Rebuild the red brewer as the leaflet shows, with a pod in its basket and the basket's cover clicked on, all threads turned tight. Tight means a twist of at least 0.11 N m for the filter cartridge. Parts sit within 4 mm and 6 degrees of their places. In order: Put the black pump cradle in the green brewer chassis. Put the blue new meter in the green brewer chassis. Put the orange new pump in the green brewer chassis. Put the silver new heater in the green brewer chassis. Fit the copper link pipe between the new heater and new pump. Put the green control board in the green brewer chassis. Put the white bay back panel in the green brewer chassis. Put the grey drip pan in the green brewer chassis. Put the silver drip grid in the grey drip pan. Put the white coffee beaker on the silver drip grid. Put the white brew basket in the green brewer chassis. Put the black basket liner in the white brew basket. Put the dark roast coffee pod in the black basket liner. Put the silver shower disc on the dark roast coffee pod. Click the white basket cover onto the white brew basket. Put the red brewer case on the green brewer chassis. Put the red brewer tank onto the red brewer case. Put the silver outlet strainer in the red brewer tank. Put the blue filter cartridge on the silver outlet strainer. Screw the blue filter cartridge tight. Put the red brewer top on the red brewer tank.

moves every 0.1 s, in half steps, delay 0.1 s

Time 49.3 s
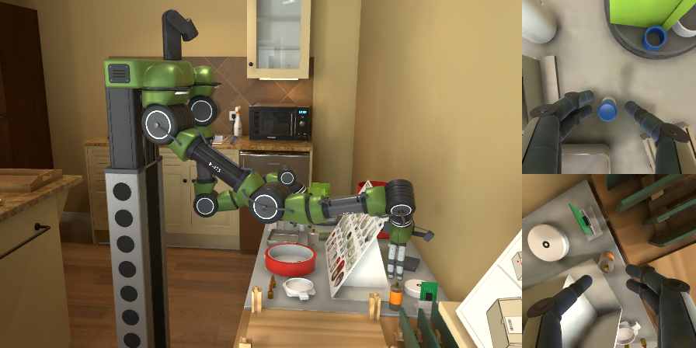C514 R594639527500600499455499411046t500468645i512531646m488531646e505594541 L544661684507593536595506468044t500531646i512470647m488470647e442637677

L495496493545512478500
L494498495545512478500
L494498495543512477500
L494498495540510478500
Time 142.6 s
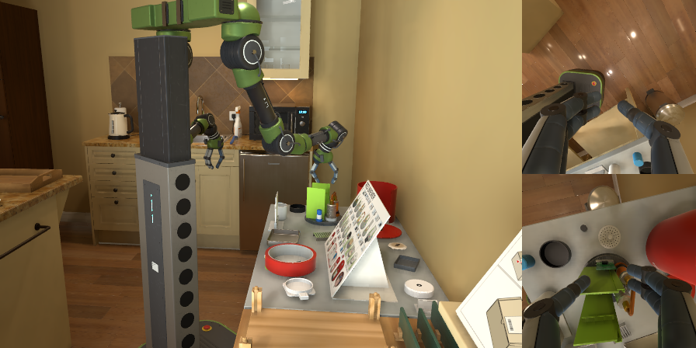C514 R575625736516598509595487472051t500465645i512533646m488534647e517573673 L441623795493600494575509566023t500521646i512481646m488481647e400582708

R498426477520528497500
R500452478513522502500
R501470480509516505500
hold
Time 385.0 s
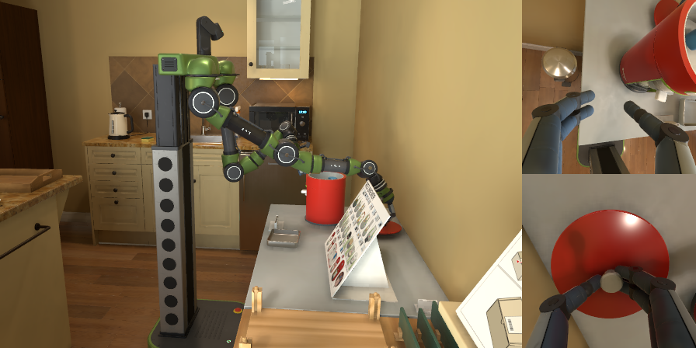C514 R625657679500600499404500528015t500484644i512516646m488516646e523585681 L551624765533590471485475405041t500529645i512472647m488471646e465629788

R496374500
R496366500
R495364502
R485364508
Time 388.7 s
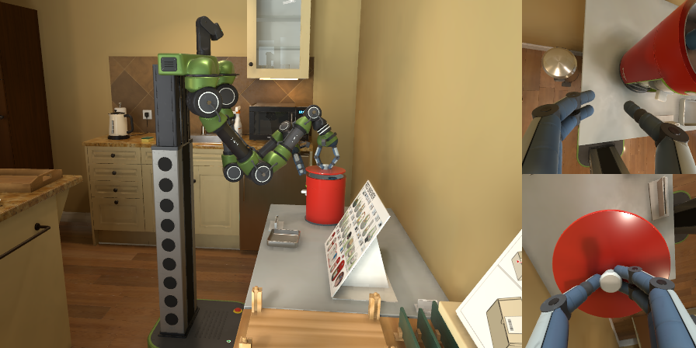C514 R573607719500600500404500528015t500483645i512515646m488515646e497609699 L551624765533590471485475405041t500529645i512472647m488471646e465628788

R503516495504500502500
R503518495
R499518497
R498518499
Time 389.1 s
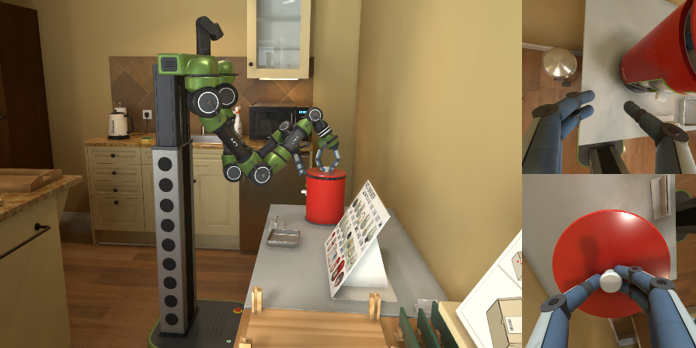C514 R573610718499600501404499528015t500483645i512515646m488515646e496610698 L551624765533590471485475405041t500529645i512472647m488471646e465628788

R498516499
hold
hold
hold
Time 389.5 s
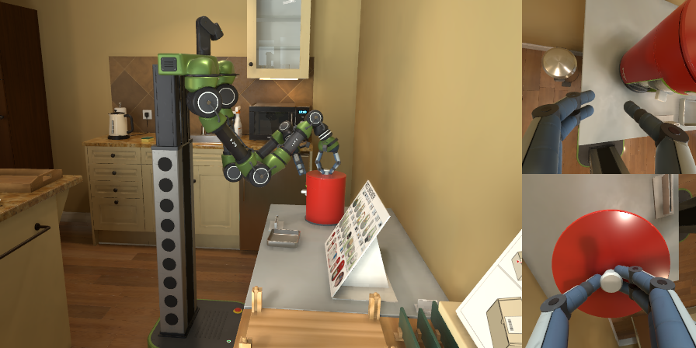C514 R574612718499600501404499527015t500484644i512516646m488516646e495611697 L550624765533590471485475405041t500529645i512472647m488471646e465628788

hold
hold
R497500496
hold
R500500496
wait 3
Rt500511496i500488495m500488495
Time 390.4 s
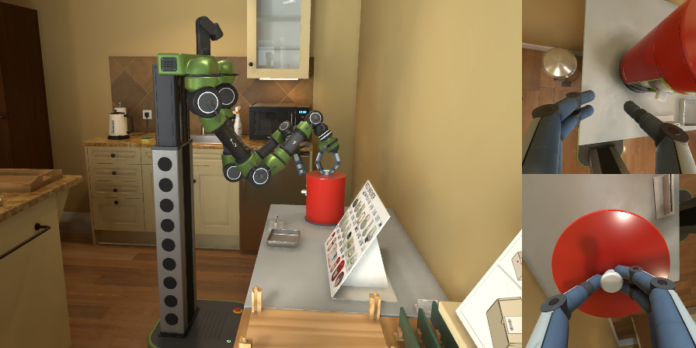C514 R574613718499600501404499527015t500484644i512516646m488516646e495611697 L550624765533590471485475405041t500529645i512472647m488471646e465628788

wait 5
R497502496t500505498i500494498m500494498
Rt500501500i500499500m500499500
Rt500498500i500501500m500501500
Rt500497500i500503500m500503500
Rt500496500i500504500m500504500
Rt500491500i500509500m500509500
Rt500479501i500520500m500520500
Rt500477501i500522500m500522500
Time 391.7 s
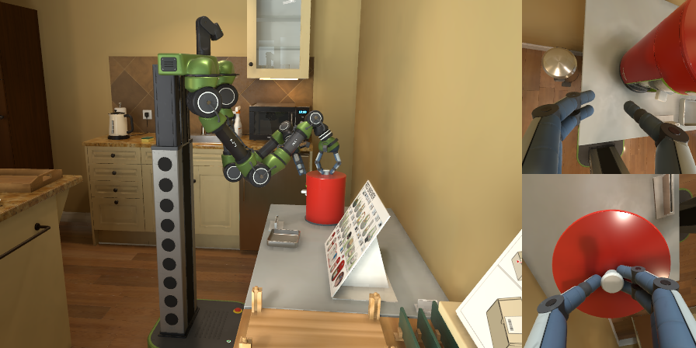C514 R574613718499600501404499528026t500479644i512522646m488522646e495611697 L551624765533590471485475405041t500529645i512472647m488471646e465628788

Rt500478501i500519500m500519500
R498502499t500484500i500505500m500505500
R498496499i500497501m500497501
R498484499t500495501
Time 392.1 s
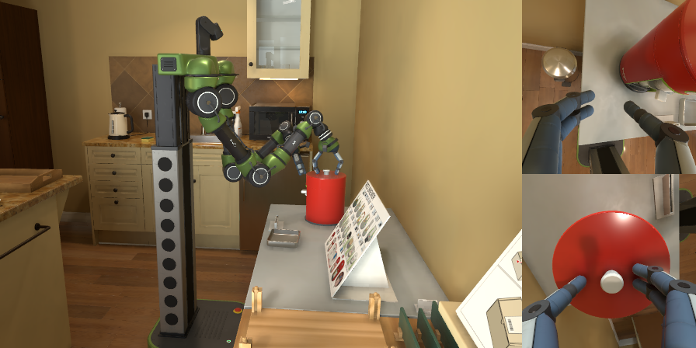C514 R574613718499600501404499528067t500457645i512541646m488541646e495611697 L550624765533590471485475405041t500529645i512472647m488471646e465628788

R498460499t500500501i500497500m500497500
R498432499t500521498i500488498m500489498
R488422492499500497500t500503500i500499500m500499500 L496498498
R477430479500500496500t500505500
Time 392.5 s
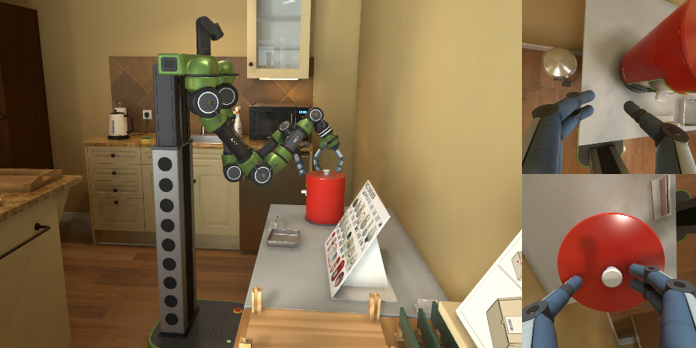C514 R574608718499600501404499528061t500457645i512535646m488535646e497609698 L551624765533590471485475405041t500529645i512472647m488471646e465629788

R452452458500498491500t500499501
R429474433498498486500
R407488413498498481500
R399496404497498479500
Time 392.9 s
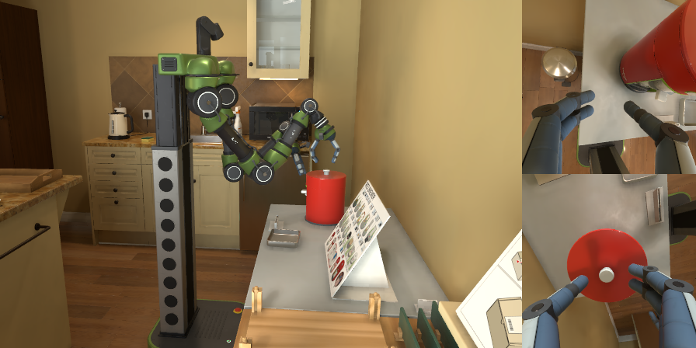C514 R568598712504600501404503527056t500462645i512535646m488535647e497610697 L551624765533590471485474405041t500529645i512472647m488471646e465629788

R405498414498496481500
R424500432498498486500
R450500457
R476500477499500497500
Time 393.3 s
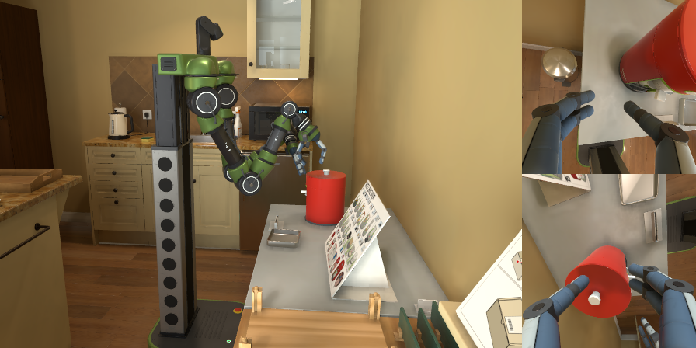C514 R552598697516599501404515525055t500463645i512535646m488535647e483620688 L550624765533590471485475405041t500529645i512472647m488471646e465628788

R491500491
hold
hold
hold
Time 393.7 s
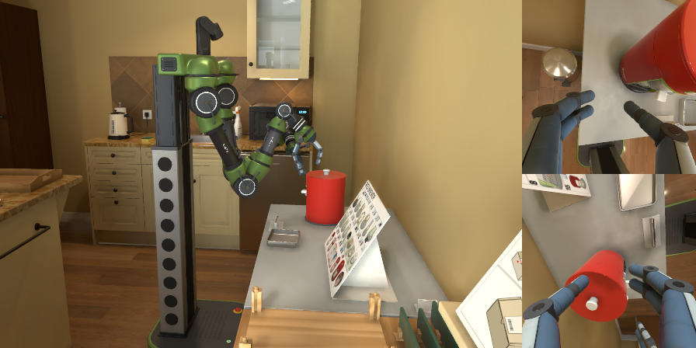C514 R550598695517599500405516525055t500463645i512535646m488535647e482620688 L551624765533590471485475405041t500529645i512472647m488471646e465628788

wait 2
L498498499
R498492499e500494500 L498492499e500494500
R496480498e500482500 L498480499e500480500
R496464498e498464499 L498462499e500464500
R496448498e502450501 L498448499e502452501
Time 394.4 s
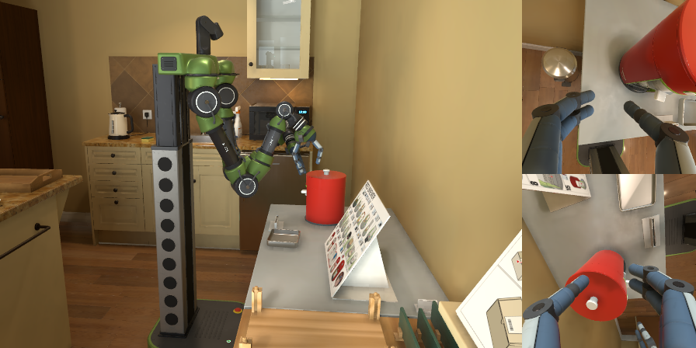C514 R550597695516599500405516525055t500463645i512535646m488535647e482619688 L551623765533590471485475405041t500529645i512472647m488471646e465628788

R497434501e510442503 L498434499e508446502
R497432501e510440503 L498434499e508444502
R498438499e505442503 L498438499e504444500
R498440499e502444501 L498440499e502444501
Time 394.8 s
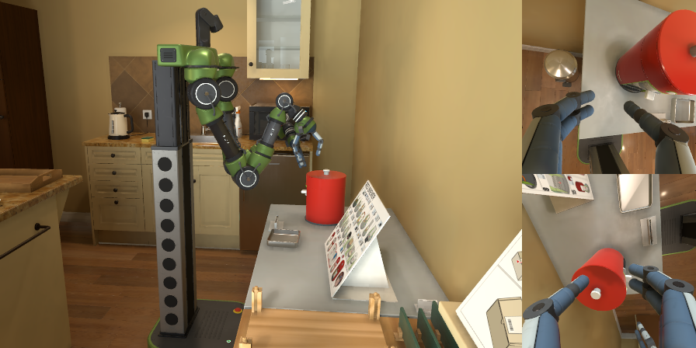C514 R550586695516599500405516525055t500463645i512535646m488535647e484608688 L551612765533590471485475405041t500529645i512472647m488471646e466617788

R498442499e500444500 L496442498e500444500
R498442499e502444501 L496440498e502444501
R496444498e500446500 L496444498e500446500
R496446498e500446500 L498444499e500446500
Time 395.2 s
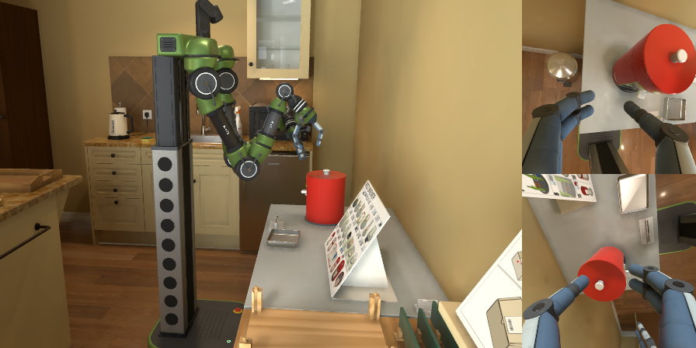C514 R550577695516599500405516525055t500463645i512535646m488535647e484600688 L551604765533590471485475405041t500529645i512472647m488471646e466610788

R498444499e500446500 L498446499e500446500
R498446499e500446500 L497446501e500446500
R498448499e496448498 L497448501e498446499
R496458498e487452495 L497458501e492446498
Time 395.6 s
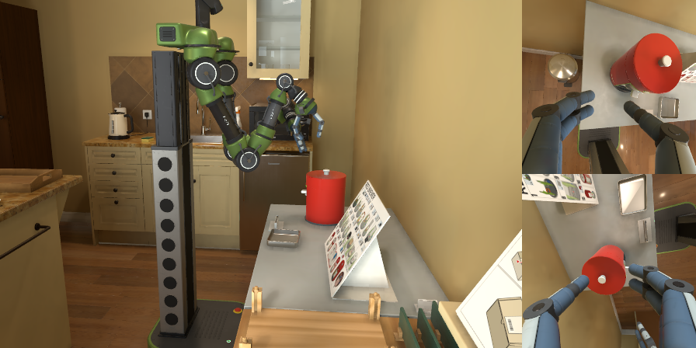C514 R550568695516599500405516525055t500463645i512535646m488535647e484591688 L551595765533590471485475405041t500529645i512472647m488471646e466601788

R496472498e488466496 L498472499e492462498
hold
hold
hold
